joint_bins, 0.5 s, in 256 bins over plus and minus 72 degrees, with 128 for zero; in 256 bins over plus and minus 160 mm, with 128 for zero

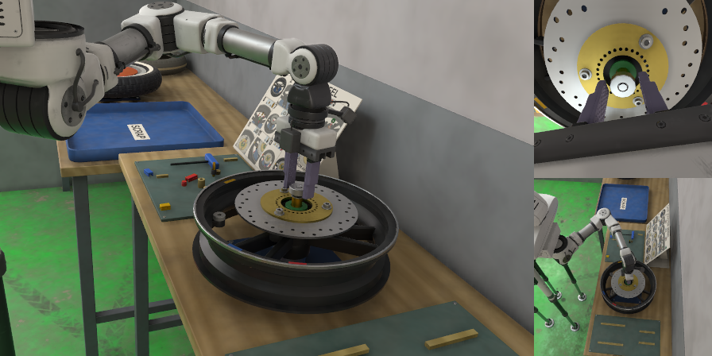R joints -54 101 87 119 78 87 -80, 661 -49 158, 0 0 -100, 27 -96 0, 43. Torso joints 645. Base. Camera 249 -801 541, 38 83 -40, 92 -38 8

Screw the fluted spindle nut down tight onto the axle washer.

128 132 130 128 126 124 86 6 128 128 128 128
